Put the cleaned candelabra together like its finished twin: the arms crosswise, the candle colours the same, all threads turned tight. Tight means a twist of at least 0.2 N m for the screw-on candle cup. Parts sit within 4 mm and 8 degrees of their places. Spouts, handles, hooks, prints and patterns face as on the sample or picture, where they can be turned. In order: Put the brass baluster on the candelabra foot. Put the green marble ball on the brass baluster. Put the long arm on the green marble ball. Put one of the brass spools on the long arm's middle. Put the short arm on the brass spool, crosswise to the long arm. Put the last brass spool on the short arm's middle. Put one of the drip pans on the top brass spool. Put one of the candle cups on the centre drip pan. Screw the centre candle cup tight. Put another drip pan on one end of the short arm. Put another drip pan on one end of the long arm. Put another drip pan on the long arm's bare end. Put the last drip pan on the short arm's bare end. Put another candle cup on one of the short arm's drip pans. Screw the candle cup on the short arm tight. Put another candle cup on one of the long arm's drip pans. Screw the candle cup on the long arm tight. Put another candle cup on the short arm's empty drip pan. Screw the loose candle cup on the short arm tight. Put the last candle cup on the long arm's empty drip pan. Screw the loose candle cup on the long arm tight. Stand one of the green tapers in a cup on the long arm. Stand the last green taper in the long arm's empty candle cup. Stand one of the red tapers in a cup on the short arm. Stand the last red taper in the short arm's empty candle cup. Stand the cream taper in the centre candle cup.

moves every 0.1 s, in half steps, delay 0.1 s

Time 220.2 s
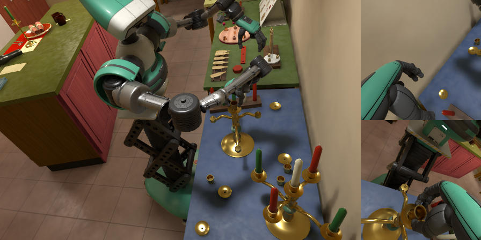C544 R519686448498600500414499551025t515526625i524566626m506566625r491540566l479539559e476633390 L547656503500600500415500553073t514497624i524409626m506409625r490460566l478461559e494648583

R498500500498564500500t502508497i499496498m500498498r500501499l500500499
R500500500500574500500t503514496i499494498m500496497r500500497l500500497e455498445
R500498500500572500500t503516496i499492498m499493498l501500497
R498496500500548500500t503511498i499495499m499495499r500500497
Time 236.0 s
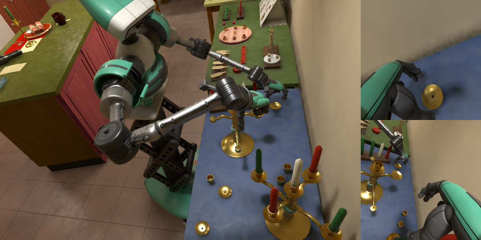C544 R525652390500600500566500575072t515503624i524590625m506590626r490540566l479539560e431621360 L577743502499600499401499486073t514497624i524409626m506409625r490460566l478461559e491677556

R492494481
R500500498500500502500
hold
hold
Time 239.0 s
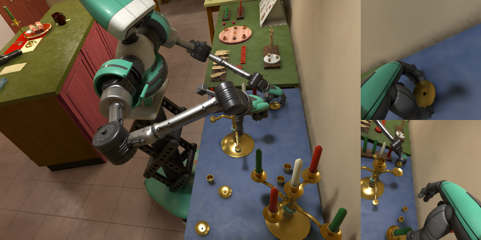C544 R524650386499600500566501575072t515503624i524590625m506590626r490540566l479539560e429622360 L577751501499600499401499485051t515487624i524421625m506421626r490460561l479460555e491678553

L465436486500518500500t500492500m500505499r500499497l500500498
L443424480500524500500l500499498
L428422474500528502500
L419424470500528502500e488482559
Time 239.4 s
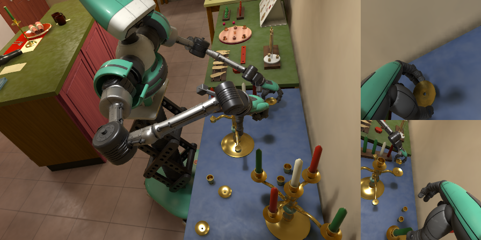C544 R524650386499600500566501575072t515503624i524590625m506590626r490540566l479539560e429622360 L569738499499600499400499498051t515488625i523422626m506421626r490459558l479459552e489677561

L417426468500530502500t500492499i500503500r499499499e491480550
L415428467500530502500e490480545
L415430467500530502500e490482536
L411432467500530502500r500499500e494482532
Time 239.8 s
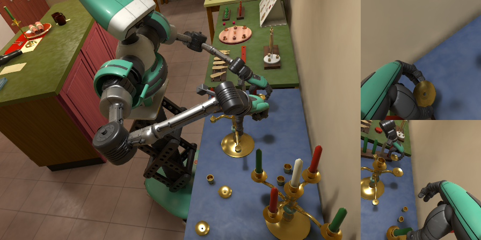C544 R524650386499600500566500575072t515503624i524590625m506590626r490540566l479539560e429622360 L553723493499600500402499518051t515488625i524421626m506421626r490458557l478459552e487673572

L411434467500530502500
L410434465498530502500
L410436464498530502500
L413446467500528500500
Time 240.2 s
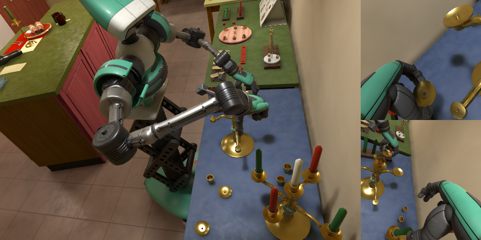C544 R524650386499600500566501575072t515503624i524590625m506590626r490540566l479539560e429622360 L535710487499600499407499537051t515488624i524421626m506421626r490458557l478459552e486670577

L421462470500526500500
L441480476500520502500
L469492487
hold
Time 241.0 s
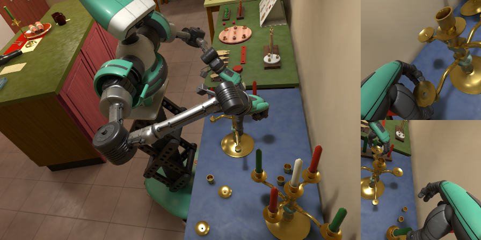C544 R524650386499600500566501575072t515503624i524590625m506590626r490540566l479539560e429622360 L521703481499600500414499552051t515488624i524421626m506421626r490458557l478459552e486670578

L505532503
L500528502
L500526502
L500528500
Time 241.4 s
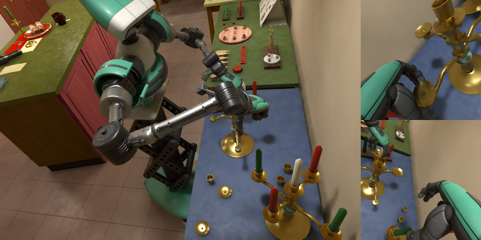C544 R524650386499600500566501575072t515503624i524590625m506590626r490540566l479539560e429622360 L521709482499600498415500552051t515488624i524421626m506421626r490458557l478459552e483671579

L500518500
hold
hold
hold
Re504508499
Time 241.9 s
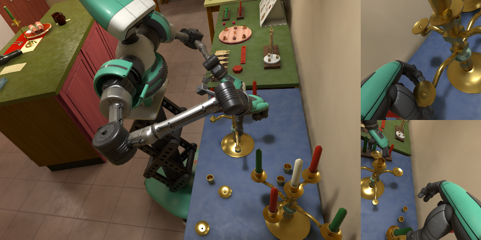C544 R524650386499600500566501575072t515503624i524590625m506590626r490540566l479539560e429622360 L522712482499600498415500552051t515488624i524421626m506421626r490458557l478459552e482672579

Re506520499 L500500500e502494502
Re508528501 Le502494502
R500498498e508526501 Le500494502
R500500498498500500500e511528502
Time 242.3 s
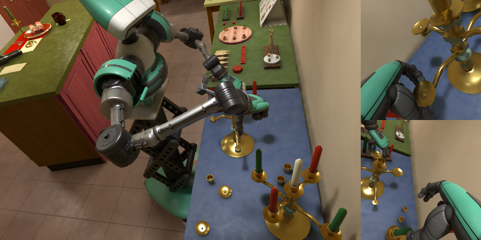C544 R524650386500600500566500575072t515503624i524590625m506590626r490540566l479539560e430625360 L522712482499600498415501552051t515488624i524421626m506421626r490458557l478459552e483671580

Re511528502
Re513534504
Re511534504
Re513534506
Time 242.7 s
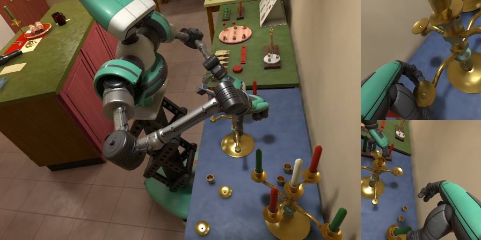C544 R524650386499600500566501575072t515503624i524590625m506590626r490540566l479539560e432631360 L522712482499600498415500552051t515487624i524421626m506421626r490458557l478459552e483672580

Re516536507
Re520542511
Re521544513
Re530546517
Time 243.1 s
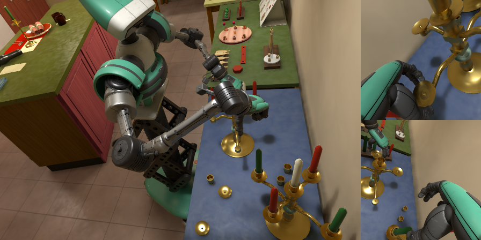C544 R524650386500600500566500575072t515503624i524590625m506590626r490540566l479539560e435638361 L522712482499600498415500552051t515487624i524421626m506421626r490458557l478459552e483671580

R500498500498500498500e532548521
Re533550524
R500500498e529540523
hold
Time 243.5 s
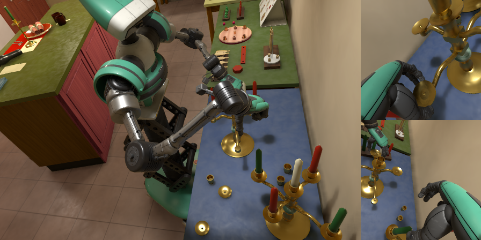C544 R524650386500600500566500575072t515503624i524590625m506590626r490540566l479539560e441648365 L522712482499600498415500552051t515487624i524421626m506421626r490458557l478459552e483671580

hold
hold
R486520503502502502500t500499500i500501500m500501500 Lt499495500i500502500m500503500
R474544505502506502500 L500498500t500499500i500501500m500501500
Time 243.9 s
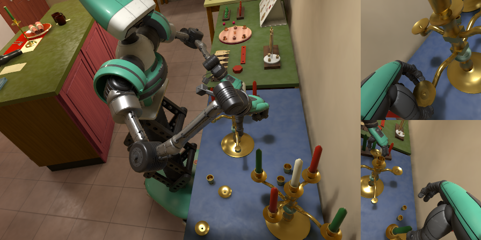C544 R524651386500600499566500575072t515503624i524590625m506590626r490540566l479539560e443650367 L522712482499600498415500552051t515488624i524421626m506421626r490458557l478459552e483671580

R466576502502510502500m500501500 Lt500501500i500499500m500499500
R465594500500512500500 L500494500t500501500i500498500m500499500
R465608498500512500500 L500484500t500502500i500497500m500498500
R465610500500510500500 L503472504t500503500i500497500m500497500
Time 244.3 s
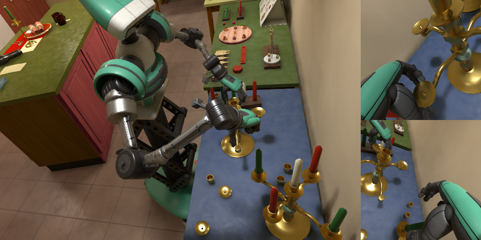C544 R517667386500600501571500570074t515502624i524591625m506591626r490540566l479539560e431655365 L522712482499600498415500552054t515489625i524420626m506420626r490458557l478459552e483671580

R467612500500510500500 L516470523500492500500t500506500i500493500m500492500r500500502l500501502
R469612499500512500500 L535474548500482500500t500506500i500492500m500491500r500500503l501502503
R469612499500512500500 L552474564500476500500r500500504l500502505
R467612500500512500500 L563474568500472500500r500502505
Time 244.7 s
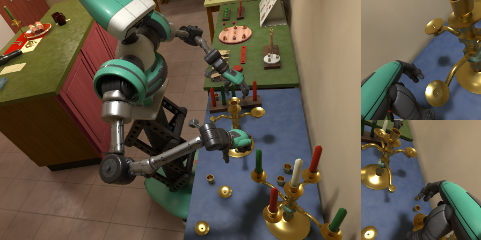C544 R511689386500600501577499564074t515502624i524591625m506591626r490540566l479539560e415660365 L526706488499600498411501546068t515495625i524412626m506412626r490458560l479460554e483669582

R467612500500510500500 L575474564502472500500l500500504
R469612498498512500500 L579478555502472500500r500502503l501500502
R471612497498512500500 L573496544502474500500r500500502l501500502
R471612497500512502500 L557516532502478500500r500500502
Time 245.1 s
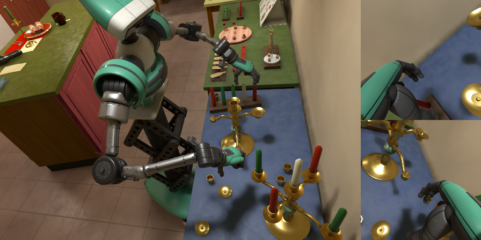C544 R504712386500600500582500558074t515502624i524591625m506591626r490540566l479539560e404667369 L541702499500600498404500528071t515496625i524411626m506410626r490460564l479461558e483664586

R471612497500512500500 L532518519502486500500l500500501
R471610497500512500500 Le504496499
R473602497500510500500
R479590498500510500500
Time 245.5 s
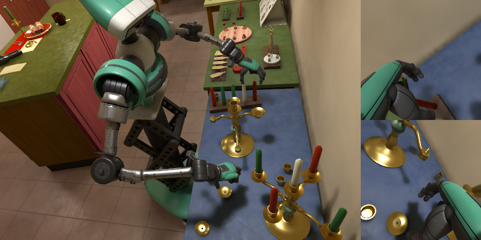C544 R498734385499600501586500551074t515502624i524591625m506591626r490540566l479539560e397673376 L547705503499600499402500520071t515496625i524411626m506410626r490460566l479461560e484665584

R490556500
R496522501
hold
hold
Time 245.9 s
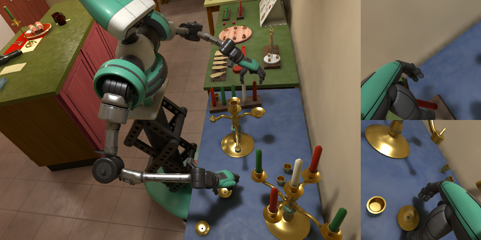C544 R496744385500600501588500548074t515502624i524591625m506591626r490540566l479539560e395677379 L547704503500600499402500520071t515496625i524411626m506410626r490460566l479461560e484664584

hold
R496520501t500502500i500497500m500497500 L500500500
R492540499t500505500i500494500m500495500
R492548501500502500500
R498538498t500505500i500494500m500495500
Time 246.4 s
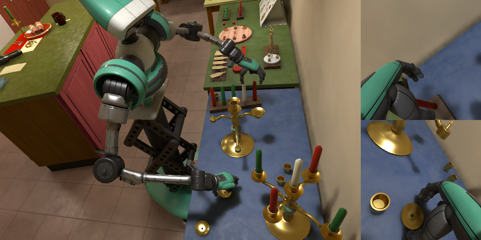C544 R495749386499600501588500548067t515505624i524587625m506587626r490540566l479539560e395678380 L547705503500600499402500520071t515496625i524411626m506410626r490460566l479461560e484664584

R500522500t500504500i500495500m500495500
Rt500504500i500495500m500495500
Rt500504500i500495500m500495500
Rt500504500i500495500m500495500
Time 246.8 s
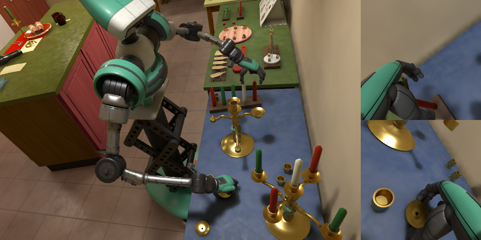C544 R495753386499600501588500547056t515510624i524581625m506582626r490540566l479539560e396680382 L547705503500600499402500520071t515496625i524411626m506410626r490460566l479461560e484664584

Rt500504500i500495500m500494500
Rt500499500i499500500m500494500
Rt500504500i499499500m500499499
Rt500510500i499497500m500498499r500500498l500500498
Rt501515499i500494500m500497499r500500497
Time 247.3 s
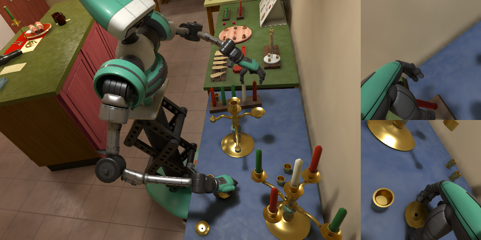C544 R495753386500600501588500547053t515510625i523578625m506578626r490540566l479539560e396680382 L547705503500600499402500520071t515496625i524411626m506410626r490460566l479461560e484664584

Rt501512499m500495499l501500497
Rt501512499i500492499m500493499r500500497
Rt501510499i499493499r500500497l501501497
R500498500m500494499
R500488500t501510499i499494499m500495499r500500497l500500498
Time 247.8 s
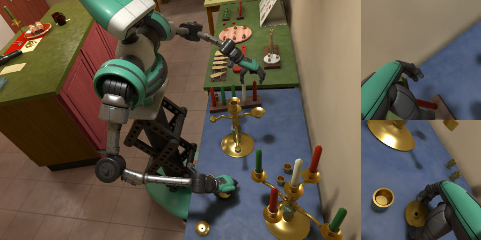C544 R495753386500600501588500547050t515512625i524578626m506578626r490540562l479540556e396680382 L547705503500600499402500520071t515496625i524411626m506410626r490460566l479461560e484664584

R500472500500502500500t500510499i499495499m500496499l500500498
R500448502500506500500t500509499r500501497l500500498
R501424508500510500500l500501498
R504404513500512500500i500496500
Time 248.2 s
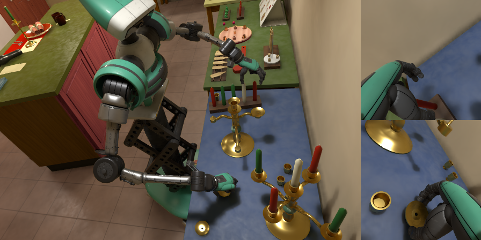C544 R495748385500600501589500546051t515511624i523577625m506577626r490540559l479540553e395678381 L547705502500600499402500520071t515496625i524411626m506410626r490460566l479461560e484664584

R509394519498514500500r500501499l500501499
R517392527500516500500
R523396538500518500500r500501499
R531404549500518500500
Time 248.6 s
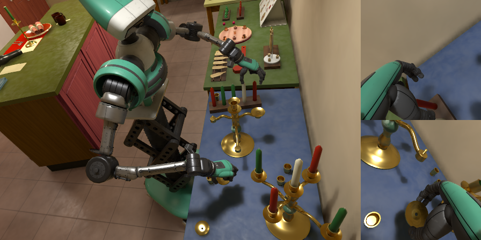C544 R497727389500600500593500537051t515511624i524578626m506577626r490542557l478541552e392673377 L547705503500600499402500520071t515496625i524411626m506410626r490460566l479461560e484664584

R539414560500518500500e549512491
R547424571500518500500m500496499e568520496
R553436578500518500500e582526501
R552450576500516500500e585526509
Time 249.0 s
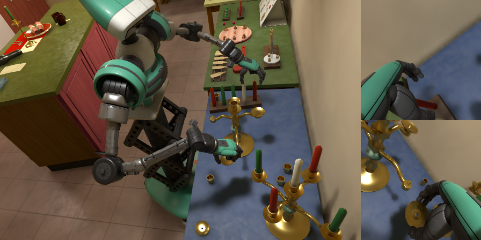C544 R505710400500600500597500525051t515512624i524578626m506578626r490542557l478541552e401675376 L547705503500600499402500520071t515496625i524411626m506410626r490460566l479461560e484664584

R547476569502514500500e577532521
R533492549502510500500
R517498525
Rt501508499i499495499
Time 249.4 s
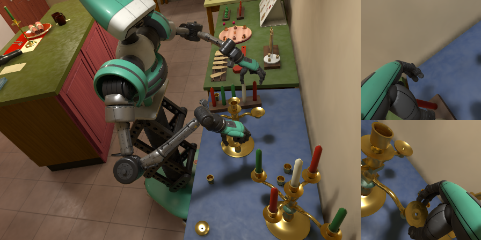C544 R514703413500600500599500515051t515512624i524578626m506578626r490542557l478541552e416680378 L547705503500600499402500520071t515496625i524411626m506410626r490460566l479461560e484664584

hold
R498500498
hold
hold
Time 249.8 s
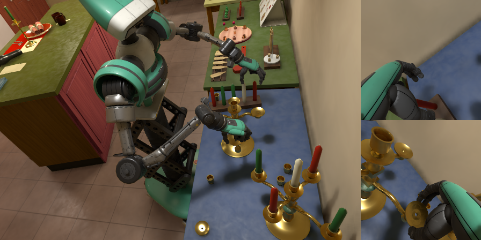C544 R515703414500600500599500515051t515511624i523577625m506577625r490542557l478541552e417680379 L547704502500600499402500520071t515496625i524411626m506410626r490460566l479461560e484664584

R504514499
R508528499502502498500
R508534499
R504530499
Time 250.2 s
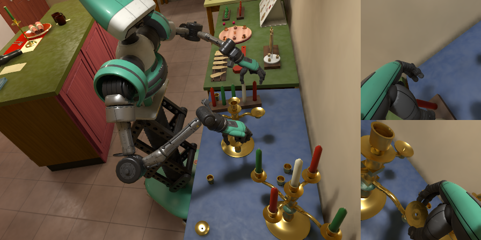C544 R516706414500600500599500515051t515511624i523577625m506577625r490542557l478541552e416681379 L547705503500600499402500520071t515496625i524411626m506410626r490460566l479461560e484664584

R500528500
R500528500
R500518500
hold
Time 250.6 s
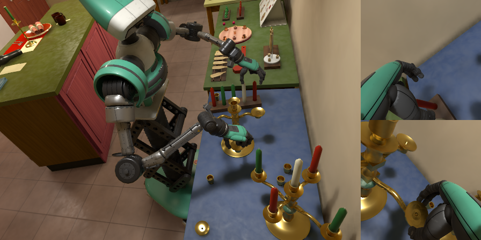C544 R516712414501600501599499514051t515511624i523577625m506577625r490542557l478541552e414682381 L547705503500600499402500520071t515496625i524411626m506410626r490460566l479461560e484664584

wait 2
R500500500t501504500i500498500m500498500
Rt499500500i500499500m500499500
Rt500499500i500501500m500501500
R500494500t500499500i500502500m500502500
R499482496t500498500i500503500m500503500
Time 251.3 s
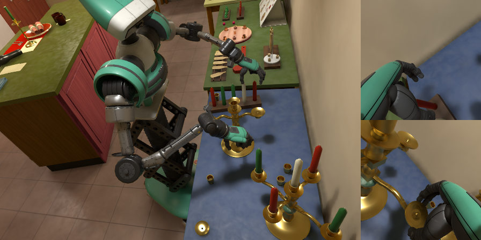C544 R516713414501600501599499514053t515510624i524578625m506578626r490542557l478541552e414682381 L547705503500600499402500520071t515496625i524411626m506410626r490460566l479461560e484664584

R497472486500498500500t500497500i500503500m500503500
R490476455500492500500t500493500i500509500m500510500r500498502l500499502
R480488422500486500500t500493500i500511500m500511500r500497504l501497503
R464504401500482500500t500496500r500499506l501498505
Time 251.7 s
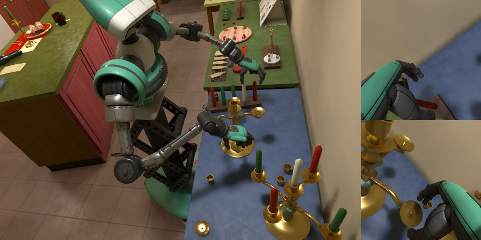C544 R516709411501600501599499516061t515506624i524583625m506583626r490542557l478541552e413680378 L547705503500600499402500520071t515496625i524411626m506410626r490460566l479461560e484664584

R449514399500480500500r500500505l500500504
R437522402500480502500i500501500l500500503e426460487
R432526407500480502500r500500502
R429532411500480500500r500500502l500500502
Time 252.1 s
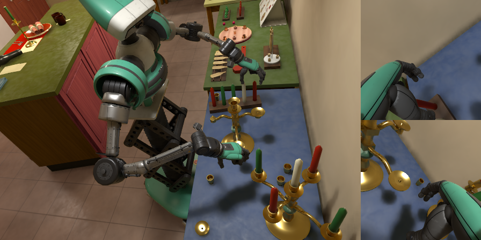C544 R506712390501600501596499529074t515502624i524591625m506591626r490540563l478539557e400670373 L547705502500600499402500520071t515496625i524411626m506410626r490460566l479461560e484664584

R427536414498480500500r500500502
R425538414498480502500
R425540414498480502500l501500501
R426546416500480502500
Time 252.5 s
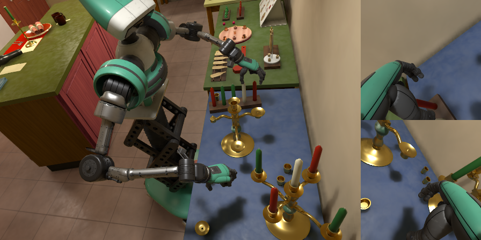C544 R491719373501600501591499541074t515502624i524591625m506591626r490540566l478539559e388668376 L547705503500600499402500520071t515496625i524411626m506410626r490460566l479461560e484664585

R426552420500480500500
R431560423498480500500
R438570430498480502500
R453580445498482502500
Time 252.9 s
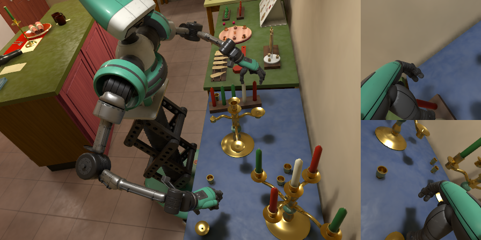C544 R475729357501600501585499553074t515502624i524591625m506591626r490540566l479539560e384669379 L547705503500600499402500520071t515496625i524411626m506410626r490460566l479461560e484664584

R471580463498484500500
R485554482498490500500
R495520495
hold
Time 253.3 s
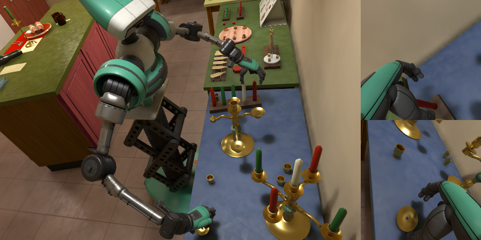C544 R468744349500600501578499562074t515502624i524591625m506591626r490540566l479539560e389672379 L547705502500600499402500520071t515496625i524411626m506410626r490460566l479461560e484664584

R500498500
hold
R498510498t500506500i500495500m500495500
R496530499500500502500
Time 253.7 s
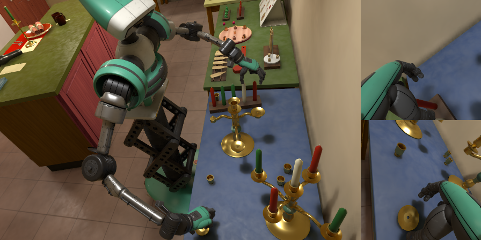C544 R468744349500600501578500562074t515502624i524591625m506591626r490540566l479539560e389672379 L547704503500600499402500520071t515496625i524411626m506410626r490460566l479461560e484664584

R494544499t500506500i500495500
R496544499t500506500i500495500m500495500
R498532498t500505500i500495500m500495500
R500516500t500505500i500495500m500495499
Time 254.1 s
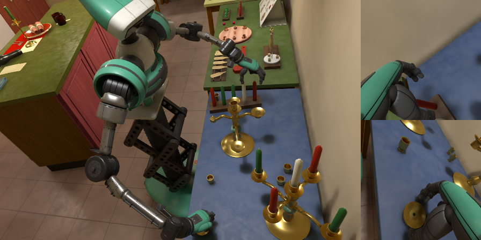C544 R467751349499600501578500562061t515509624i524585625m506586626r490540566l479539560e391674379 L547705503500600499402500520071t515496625i524411626m506410626r490460566l479461560e484664584

Rt500504500i500495500m500495499
Rt500504500i500495500m500495500
Rt500499500i500500499m500499500
Rt500504500i500499500
